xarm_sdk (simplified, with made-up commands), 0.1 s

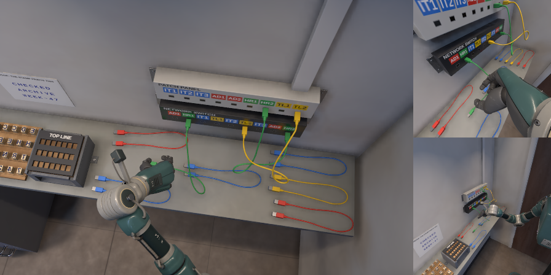R 579 -61 1042, 58 28 -77, 36 -93 -7, 14, tips 15 26 125, 16 67 125, 6 43 74, -10 41 67, -21 39 59. Base. Camera 247 -250 2076, 38 6 -93, 15 -99 0
arm.set_servo_cartesian([579.4, -61.3, 1042.1, -174.9, -39.4, 17.7])
arm.set_gripper_position(125)
arm.move_thumb(15.2, 26.3, 124.8)
arm.move_index(15.6, 67.3, 125.4)
arm.move_middle(6.1, 43.5, 74.3)
arm.move_ring(-9.7, 40.6, 66.6)
arm.move_little(-21.2, 38.7, 59.4)
base.move(0.0, 0.0, 0.0)

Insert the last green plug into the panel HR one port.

arm.set_servo_cartesian([581.8, -56.2, 1034.5, -173.7, -34.1, 24.2])
arm.move_thumb(15.3, 26.7, 124.8)
arm.move_index(15.4, 67.1, 125.4)
arm.move_middle(6.1, 43.4, 73.6)
arm.move_little(-20.9, 38.6, 59.4)
base.move(-0.1, -0.3, 0.0)
